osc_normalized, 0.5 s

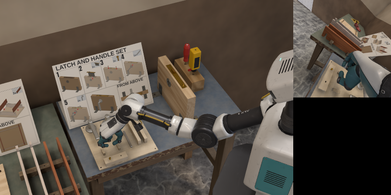R 633 -70 88, 3 4 -100, 66 75 5, 7, tips 17 31 107, 18 63 108, 7 43 74, -10 41 66, -22 39 60. Base. Camera 5 871 1498, 31 -63 -71, -90 -44 0

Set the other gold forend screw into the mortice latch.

[0.010, 0.100, -0.206, 0.004, -0.004, 0.022, 0.86, 0.000, 0.000, 0.000, 0.000, 0.000, 0.000, 0.000, 0.000, 0.000, 0.000, 0.000, 0.000, 0.000, 0.000, 0.000, 0.000, 0.000, 0.000]
